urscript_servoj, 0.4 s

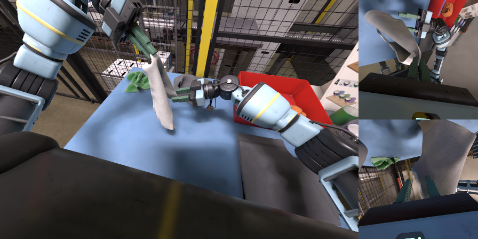R joints 95 15 -77 73 -49 44 -70, 546 126 144, -11 94 -31, -99 -11 0, 36. L joints 103 41 -41 88 118 -102 56, 504 185 334, -17 -70 -69, 8 -71 70, 6. Torso joints 405. Base. Head 14 54. Camera 185 18 499, 56 14 -81, 25 -97 0
servoj([1.6566, 0.2563, -1.3454, 1.2680, -0.8519, 0.7708, -1.2254]) # right
rq_move(171) # right
servoj([1.7962, 0.7188, -0.7214, 1.5340, 2.0545, -1.7718, 0.9861]) # left
rq_move(242) # left
set_torso([0.405])
set_base([0.000, 0.000, 0.0000])
set_head([0.2511, 0.9510])

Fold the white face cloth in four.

servoj([1.6482, 0.2434, -1.3408, 1.2580, -0.8530, 0.7661, -1.2381]) # right
rq_move(238) # left
